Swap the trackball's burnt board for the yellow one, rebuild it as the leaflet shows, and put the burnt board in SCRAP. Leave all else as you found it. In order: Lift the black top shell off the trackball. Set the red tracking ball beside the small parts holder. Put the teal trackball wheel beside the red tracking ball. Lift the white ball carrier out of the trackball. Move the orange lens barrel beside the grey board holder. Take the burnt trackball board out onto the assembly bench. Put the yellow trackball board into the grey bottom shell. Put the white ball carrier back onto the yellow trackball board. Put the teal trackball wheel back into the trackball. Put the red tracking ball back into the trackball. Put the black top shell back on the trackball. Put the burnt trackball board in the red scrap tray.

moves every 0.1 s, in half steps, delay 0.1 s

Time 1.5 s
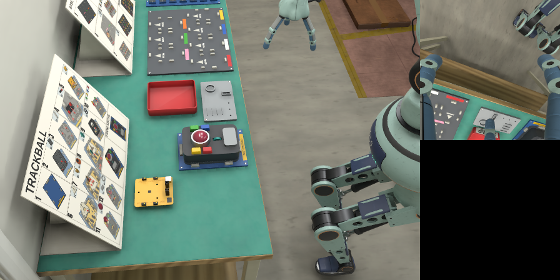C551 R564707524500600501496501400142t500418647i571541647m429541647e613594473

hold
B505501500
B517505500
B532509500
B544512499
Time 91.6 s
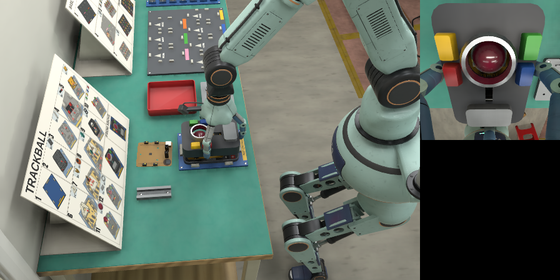C551 R507727440499600500542500591114t500432647i556532647m446530647e566600446

R500510500
R500510500
R500510500
R500510500
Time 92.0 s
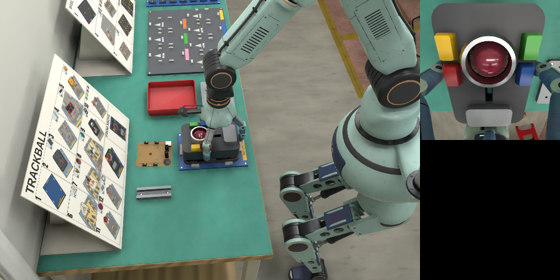C551 R507730440499600500542500591114t500432647i556532647m446530647e564601446

R500510500i477482499
R500510500
R500510500
R500510500
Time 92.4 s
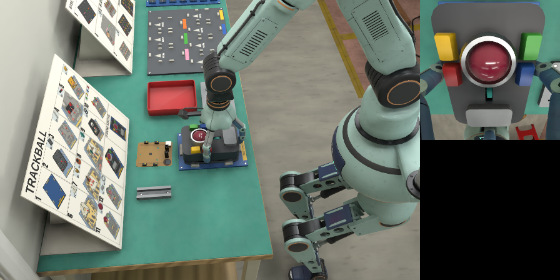C551 R508732440499600500542500591114t500432647i556532647m446530647e563602446

R500510500
R500514500
R500516500
hold
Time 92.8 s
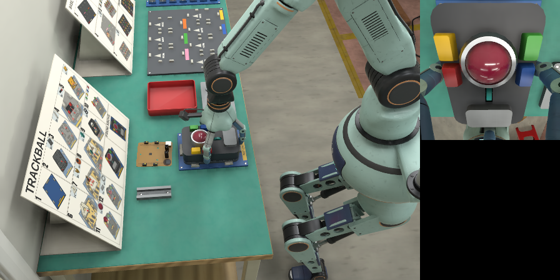C551 R508733440499600500542500591114t500432647i556532647m446530647e562603446

R497514499t500518502i474486500m524487500
hold
Rt500517502i475486500m523488500
R500512500
R500502500i475484499m524487499
R500494500
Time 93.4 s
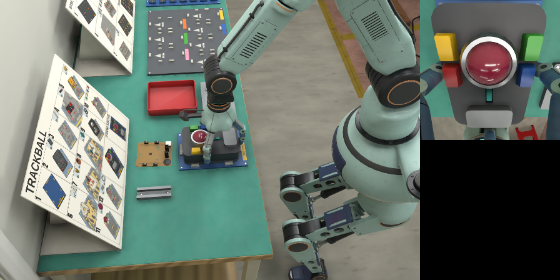C551 R508733440499600501542500591114t500432647i555533647m446531647e562603446

R498494501
R498494501
hold
hold
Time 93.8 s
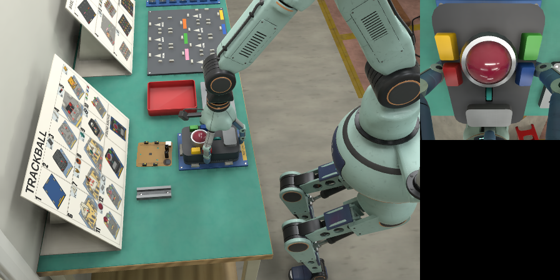C551 R508733440500600500542500591114t500432647i555533647m446530647e562603446

R499500498
R499504498t500512501i481489500m518490500
Rt500504501i494496501m506497501
Rt500499500i501500500m499500500
Rt500497500i503501500m498501500
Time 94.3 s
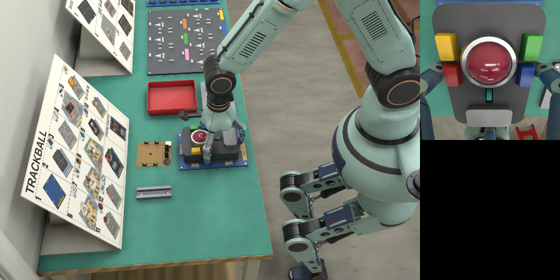C551 R508733440499600500542500591116t500431647i556534647m444531647e562603446

Rt500495500i504502500m496502500
Rt500493499i508503500m492505500
Rt500495499m493505500
Rt500499500i504501500
Rt500502500m499501500
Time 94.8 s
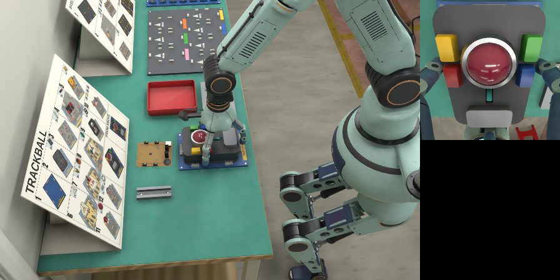C551 R507733440499600500542500591131t500425647i563537647m437535647e562603446

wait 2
R500496500
R500490500
R500480500
R500466500t500506500i495497500m504498500
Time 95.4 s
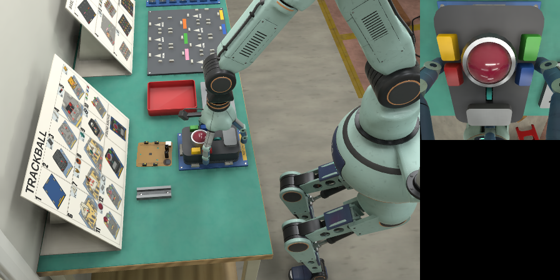C551 R507732440499600500542500591131t500427647i564537647m436537647e562602446

R498444501t500512500i490494500m509495500
R493430499i490494500m509495500
R479442496500494500500t500508500i490494500m509495500
R459464492500484500500t500504500i490494500m509495500
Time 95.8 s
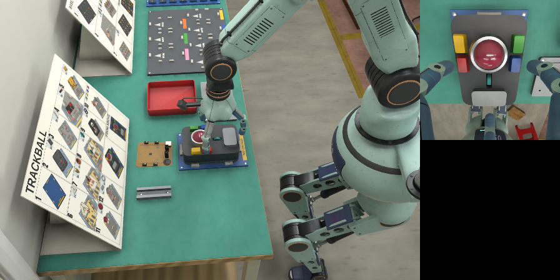C551 R507721440499600500542500591113t500437647i556532647m443533647e569598446

R441486489501476497500t500504500i490494500m509495500
R424496486499470498500t500505500i490494500m509495500
R414500483500468500500t500507500i490494500m509495500
R412502484500466500500t500508500i490494500m510495500
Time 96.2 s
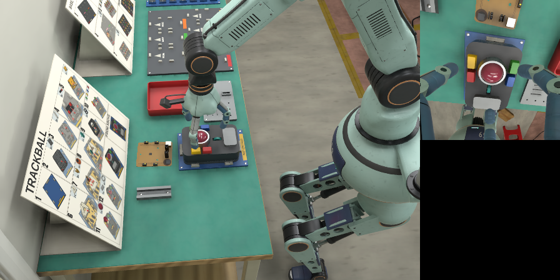C551 R495716438500600500527500596093t500442647i545525647m453527647e564601445

R417502484498466501500t500508500i489494500m510494500
R426506485498470501500t500508500i489494500m510494500
R447522488498480501500t500511500i489494500m511494500
R466538493499488503500t500512500i489494500m511494500
